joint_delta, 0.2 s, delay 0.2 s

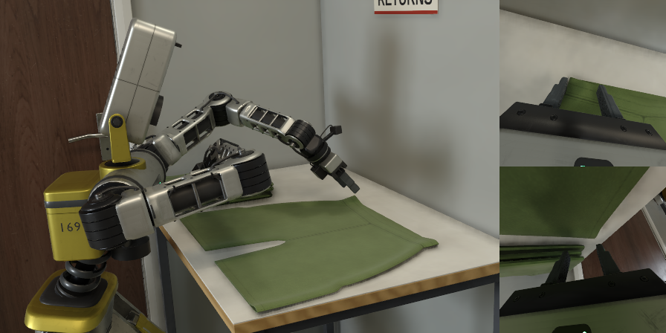R joints 100 -17 -92 90 -53 48 -41, 155 269 873, -50 49 -71, -70 -71 0, 50. L joints 121 48 -123 100 -111 64 77, 580 299 878, 60 22 -77, 35 -94 0, 56. Torso joints 236. Base. Camera 374 -1409 1389, -3 97 -25, 100 2 -7

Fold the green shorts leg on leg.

R473500470504483480487500 L467503492508461480531500 B500500500
